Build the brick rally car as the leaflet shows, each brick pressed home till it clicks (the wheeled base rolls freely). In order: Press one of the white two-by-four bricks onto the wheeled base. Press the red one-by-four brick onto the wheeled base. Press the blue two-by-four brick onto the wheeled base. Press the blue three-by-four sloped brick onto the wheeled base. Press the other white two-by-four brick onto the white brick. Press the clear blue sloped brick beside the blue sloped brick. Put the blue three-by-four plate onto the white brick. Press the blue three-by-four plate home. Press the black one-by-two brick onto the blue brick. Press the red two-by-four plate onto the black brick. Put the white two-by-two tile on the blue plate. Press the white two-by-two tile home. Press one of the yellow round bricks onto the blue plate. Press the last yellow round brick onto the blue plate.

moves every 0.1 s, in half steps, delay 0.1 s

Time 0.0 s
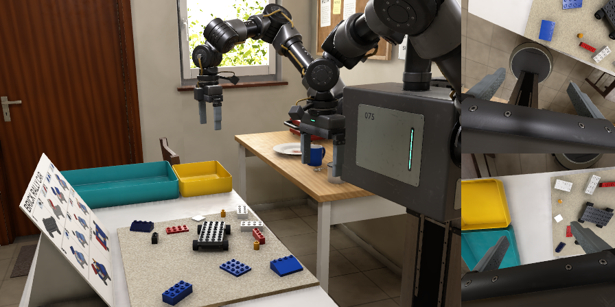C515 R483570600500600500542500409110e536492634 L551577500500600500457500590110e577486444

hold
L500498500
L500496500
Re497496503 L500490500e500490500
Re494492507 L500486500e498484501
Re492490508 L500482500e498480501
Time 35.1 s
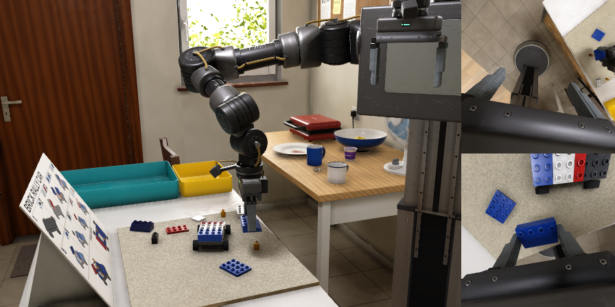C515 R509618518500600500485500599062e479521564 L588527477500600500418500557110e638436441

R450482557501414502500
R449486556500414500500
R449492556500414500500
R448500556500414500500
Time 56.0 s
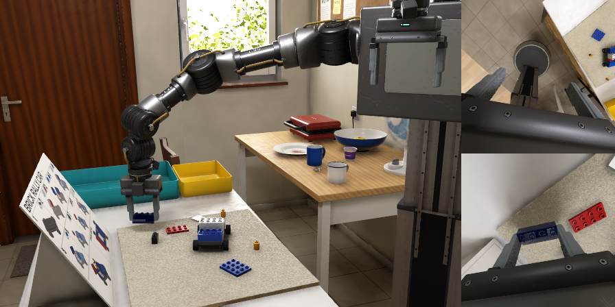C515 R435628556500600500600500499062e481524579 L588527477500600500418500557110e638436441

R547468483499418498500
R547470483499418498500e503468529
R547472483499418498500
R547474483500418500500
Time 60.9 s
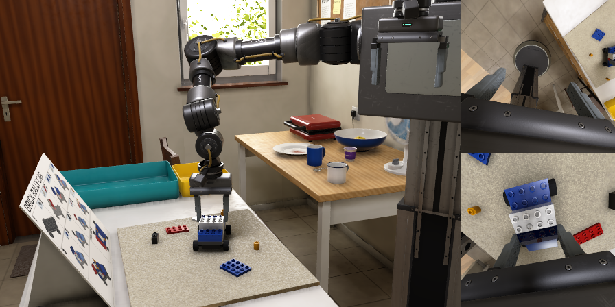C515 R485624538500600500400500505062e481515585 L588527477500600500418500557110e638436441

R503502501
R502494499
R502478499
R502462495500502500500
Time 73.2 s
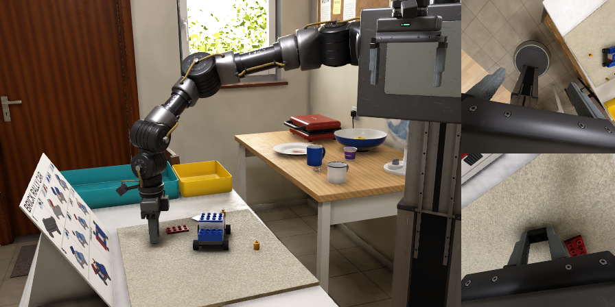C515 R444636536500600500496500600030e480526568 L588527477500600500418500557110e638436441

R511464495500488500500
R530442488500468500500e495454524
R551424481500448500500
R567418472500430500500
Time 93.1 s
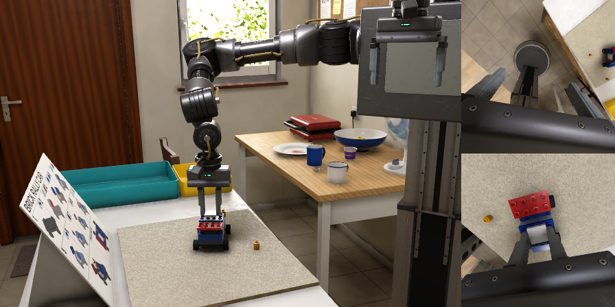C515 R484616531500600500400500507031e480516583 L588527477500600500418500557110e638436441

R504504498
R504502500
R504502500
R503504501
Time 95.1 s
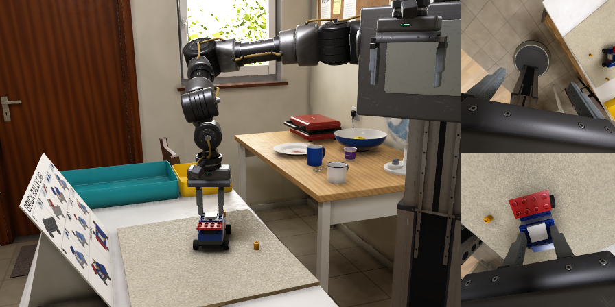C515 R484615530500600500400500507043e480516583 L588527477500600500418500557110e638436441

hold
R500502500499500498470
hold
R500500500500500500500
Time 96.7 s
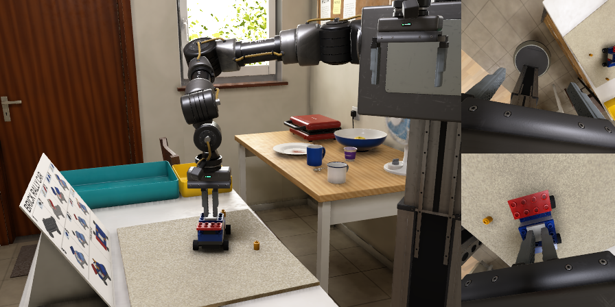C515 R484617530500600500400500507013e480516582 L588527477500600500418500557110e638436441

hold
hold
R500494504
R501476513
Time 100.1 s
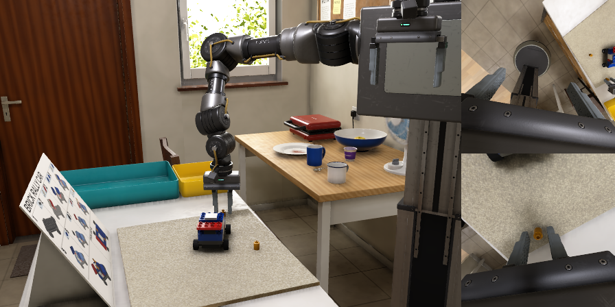C515 R491635578500600500400500505032e493513613 L588527477500600500418500557110e638436441

hold
hold
hold
hold
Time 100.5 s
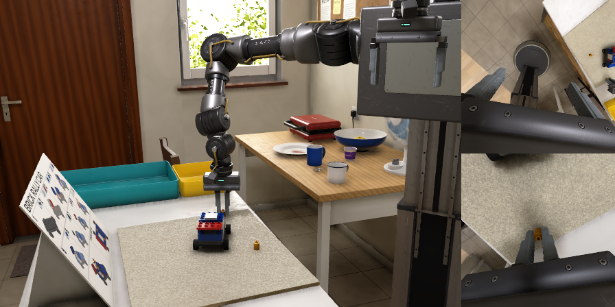C515 R491635578500600500400500505014e492514613 L588527477500600500418500557110e638436441

R500496500
R500480494
R495462483
R485440454
R478424427
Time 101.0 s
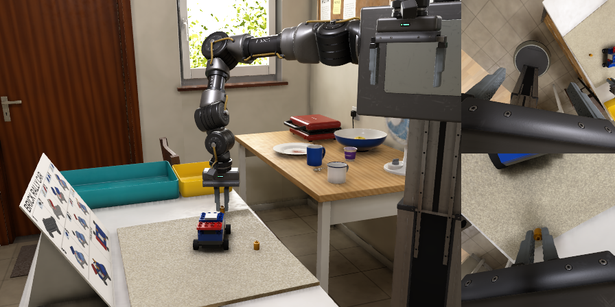C515 R490630576500600500400500505014e493512614 L588527477500600500418500557110e638436441

R470420402
R466426391
R463438383
R462452382
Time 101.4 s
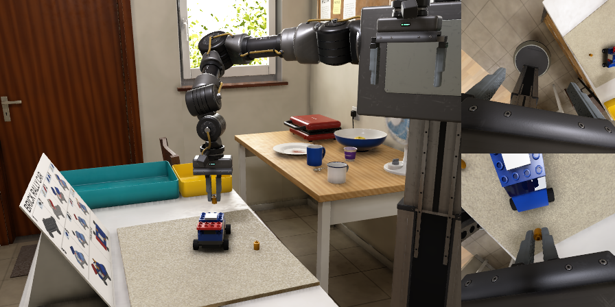C515 R485615557500600499400500505014e490512609 L588527477500600500418500557110e638436441

R467476395e459508407
R476498415e468506418
R486510452
R495512483
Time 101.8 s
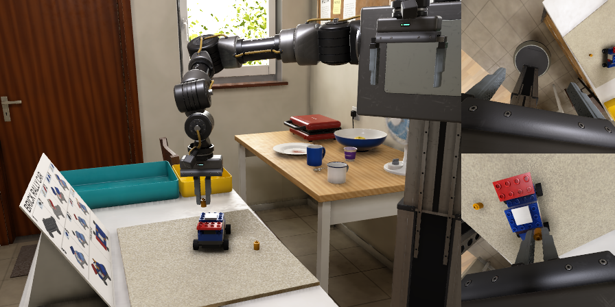C515 R479612537500600500400500505014e483514592 L588527477500600500418500557110e638436441

hold
R501502502
hold
hold
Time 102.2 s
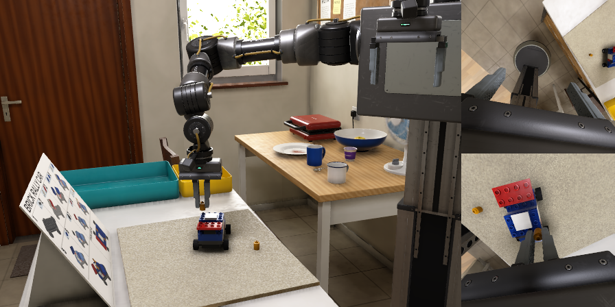C515 R479613537500600500400500505014e482514590 L588527477500600500418500557110e638436441

hold
R500506500
R501512502
R502514504
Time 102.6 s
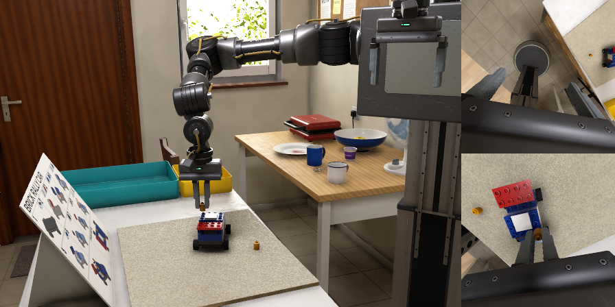C515 R479614536500600500400500505014e482515590 L588527477500600500418500557110e638436441

R501510502
R502506499
R504502498
R506502500
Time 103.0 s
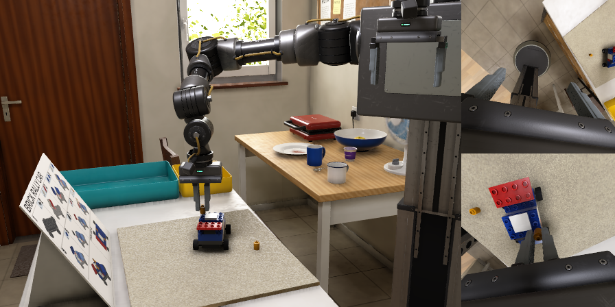C515 R479615537500600500400500505014e482515589 L588527477500600500418500557110e638436441

R504504500
R503506501
R500510500
R500508500
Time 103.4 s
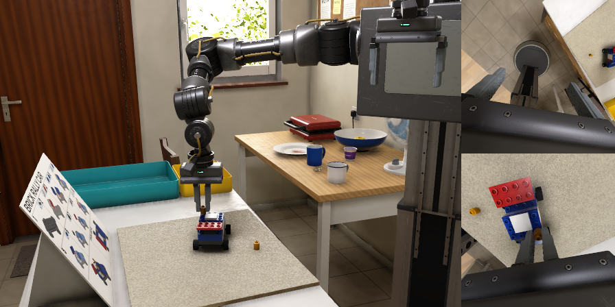C515 R479616537500600500400500505014e482516589 L588527477500600500418500557110e638436441

R500506500
hold
hold
hold
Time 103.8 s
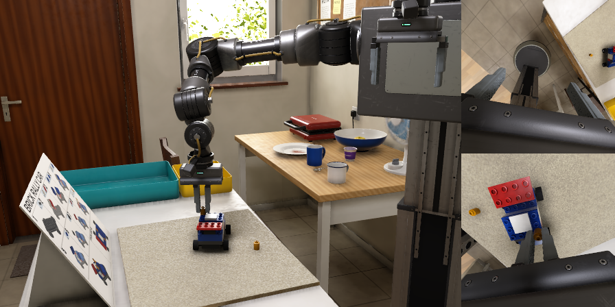C515 R479616536500600500400500505014e482516589 L588527477500600500418500557110e638436441

R501502502
R501500502500500500513
hold
hold
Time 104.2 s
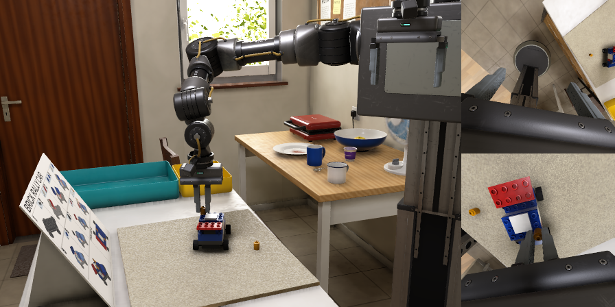C515 R479616537500600500400500505018e482516589 L588527477500600500418500557110e638436441

hold
R500496500
R500482500
R506466498
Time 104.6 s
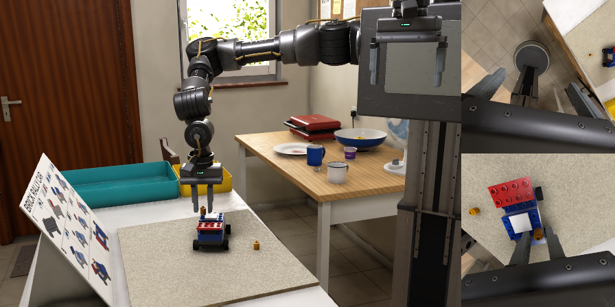C515 R479616537500600500400500505027e482516589 L588527477500600500418500557110e638436441

R532454484
R564454471
R592476460
R604504453502500499505
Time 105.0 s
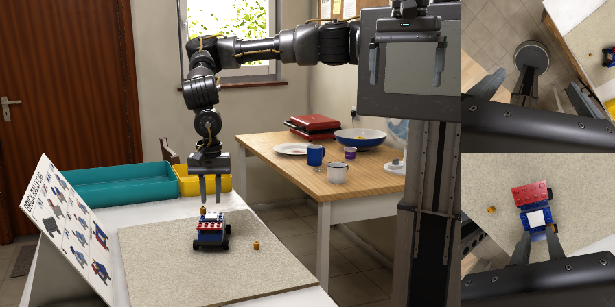C515 R487608533500600499400500505027e482514589 L588527477500600500418500557110e638436441

R604538453
R596560456e488542410
R581580464e497552415
R562584472
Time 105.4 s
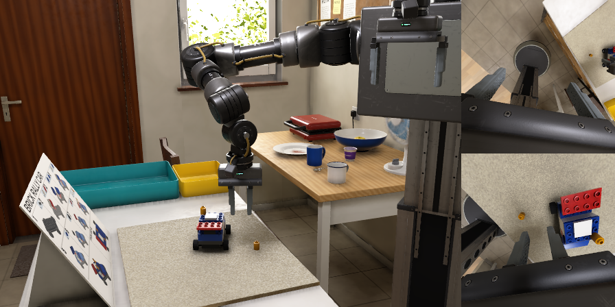C515 R507616524500600500400500505032e479520574 L588527477500600500418500557110e638436441

R541574483
R524552490
R509526496
hold
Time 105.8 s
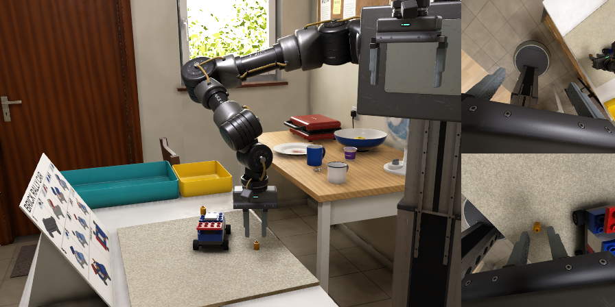C515 R514629521500600501400500505032e480529563 L588527477500600500418500557110e638436441

R500500500
hold
hold
R500512500
R499524498
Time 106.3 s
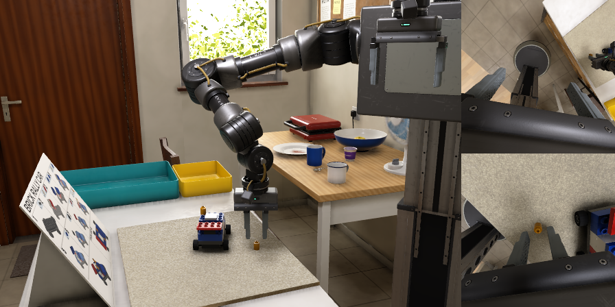C515 R514629521500600500400500505032e481530563 L588527477500600500418500557110e638436441

R500528500
R502522499
R500514500
R500508500
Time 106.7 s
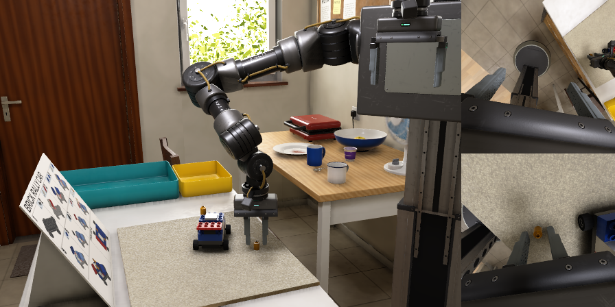C515 R514634521500600500400500505032e481533563 L588527477500600500418500557110e638436441

R500504500
hold
hold
R500500500500500500468
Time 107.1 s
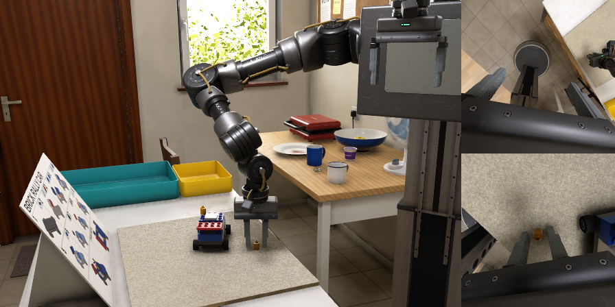C515 R514635521500600500400500505032e482534562 L588527477500600500418500557110e638436441

hold
hold
hold
hold
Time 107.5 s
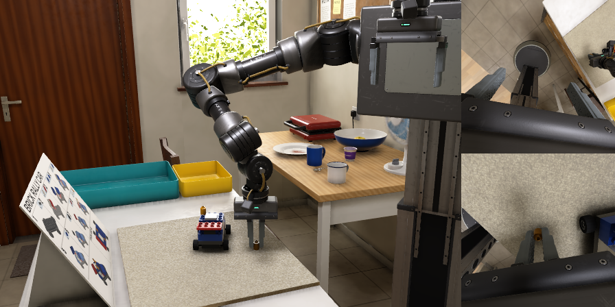C515 R514635521500600500400500505014e482534562 L588527477500600500418500557110e638436441

hold
R500496500
R500484500
R497468503
R485444511
R469422519
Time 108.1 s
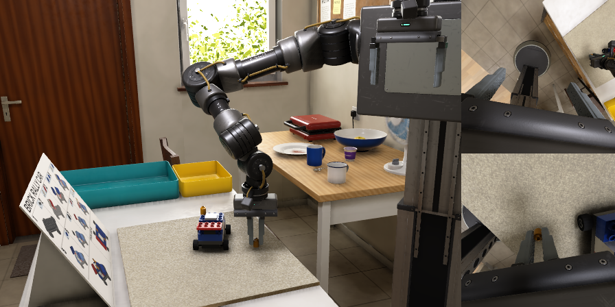C515 R514633521500600500400500505014e481532563 L588527477500600500418500557110e638436441

R453412533
R440414542
R429424547
R426436550
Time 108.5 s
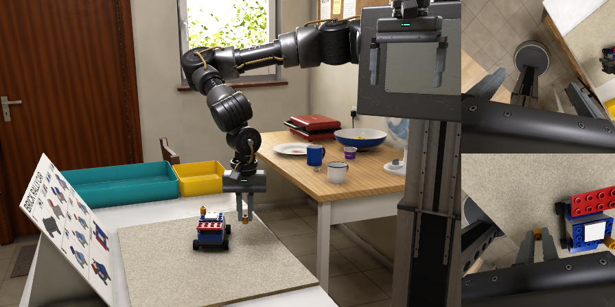C515 R506617527500600500400500505014e480521575 L588527477500600500418500557110e638436441

R432460545
R444482536
R467500520
R487508505
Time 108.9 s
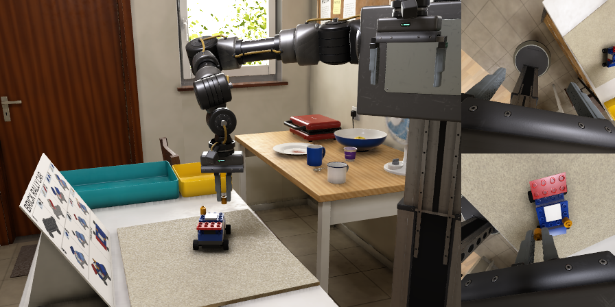C515 R492608535500600500400500505014e482514589 L588527477500600500418500557110e638436441

hold
hold
R501500502
hold
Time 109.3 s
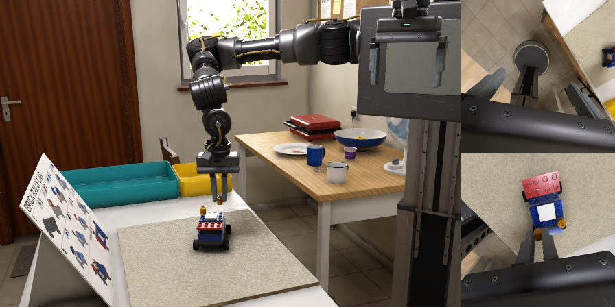C515 R491609536500600500400500505014e482514590 L588527477500600500418500557110e638436441

hold
hold
R501512497
R500524496
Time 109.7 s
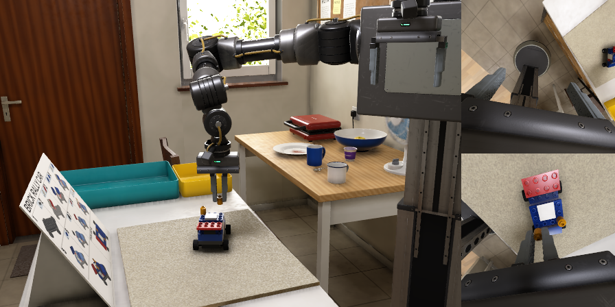C515 R491609536500600500400500505014e482514590 L588527477500600500418500557110e638436441

R501530497
R501526497e497504493
R500520500e498500494
R500512500
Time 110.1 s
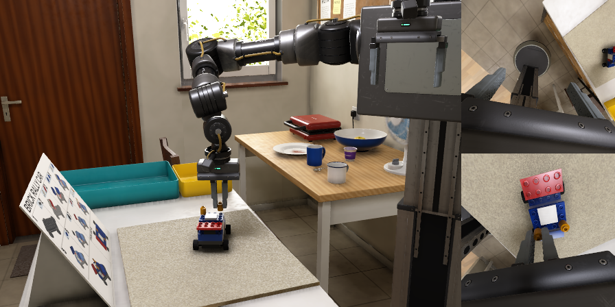C515 R491614536500600500400500505014e482516588 L588527477500600500418500557110e638436441

R502506499
R504502500
R506504500
hold
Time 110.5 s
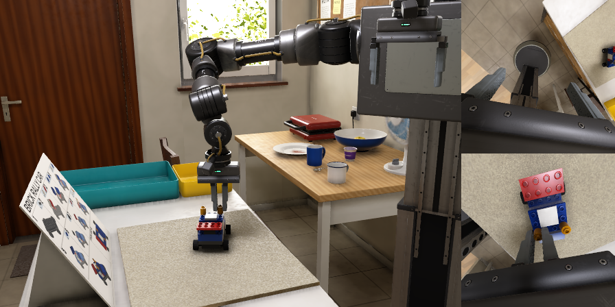C515 R491615536500600500400500505014e482516588 L588527477500600500418500557110e638436441

R502506499
R500510500
R501510502
hold
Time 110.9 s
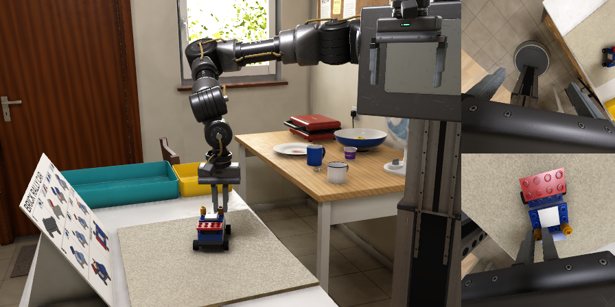C515 R491616536500600500400500505014e482517587 L588527477500600500418500557110e638436441

hold
hold
R500504500
R500500500500500500513
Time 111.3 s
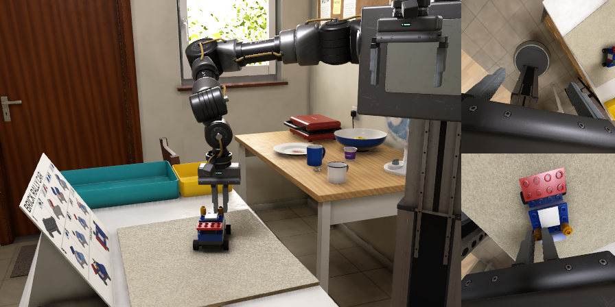C515 R491616536500600500400500505014e482517587 L588527477500600500418500557110e638436441

hold
hold
hold
R500496500
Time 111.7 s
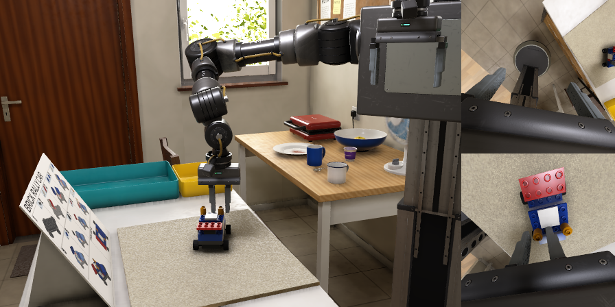C515 R491616536500600500400500505027e482517588 L588527477500600500418500557110e638436441

R500484500
R500468500
R500440500
R500414500500500500540
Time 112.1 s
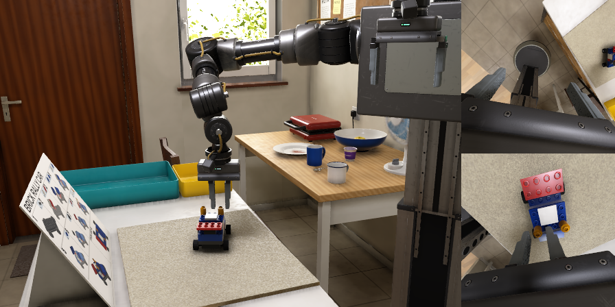C515 R491612536500600500400500505027e482516588 L588527477500600500418500557110e638436441

R502400499500500500540
R503402501500500500540
R502424499502500499537e502472510
R500448500e499472503
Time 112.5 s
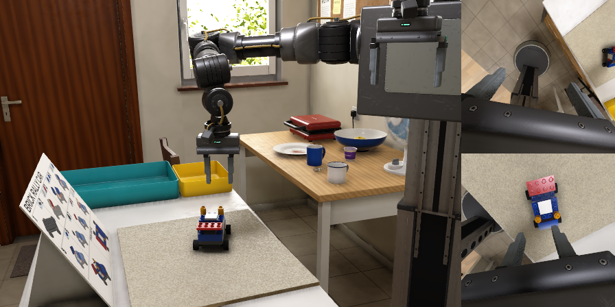C515 R491594536500600499400500505054e483510593 L588527477500600500418500557110e638436441

R500476500
hold
R500500500
hold
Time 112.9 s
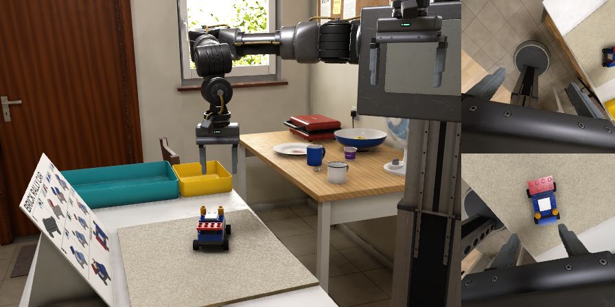C515 R491589536500600500400500505070e483506593 L588527477500600500418500557110e638436441

hold
hold
hold
hold
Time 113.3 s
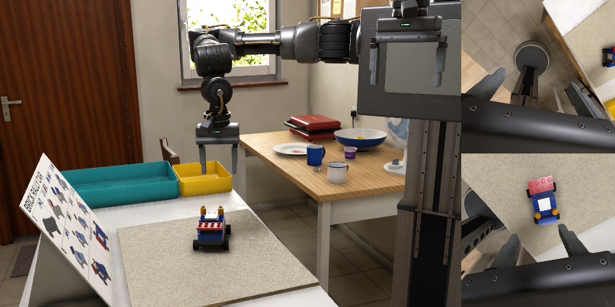C515 R491589536500600500400500505070e483506593 L588527477500600500418500557110e638436441

hold
hold
hold
hold
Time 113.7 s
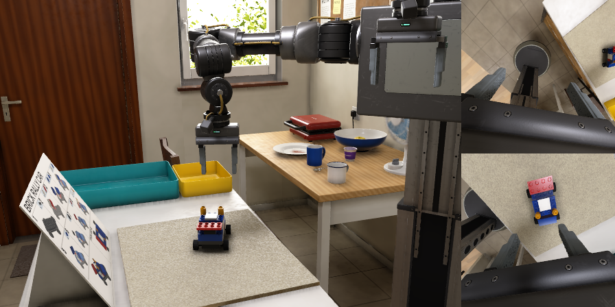C515 R491589536500600500400500505070e483506593 L588527477500600500418500557110e638436441

done
